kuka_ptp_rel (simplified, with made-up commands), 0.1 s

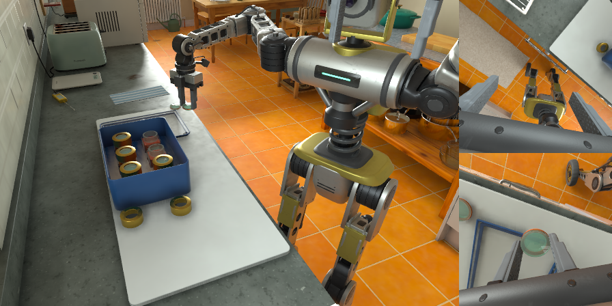R joints 82 133 -90 123 -89 82 -17, 142 -522 94, 1 0 -100, -13 99 0, 42. L joints 163 21 -132 73 -28 108 -144, 369 163 481, 0 0 -100, 0 -100 0, 110. Torso joints 472. Base. Camera 878 343 615, -62 -56 -54, -67 74 -1

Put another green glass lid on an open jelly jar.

R: PTP_REL {A1 -0.42, A2 -2.96, A3 3.07, A4 0.43, A5 1.26, A6 1.94, A7 -0.30}
R: GRIP(31.7)
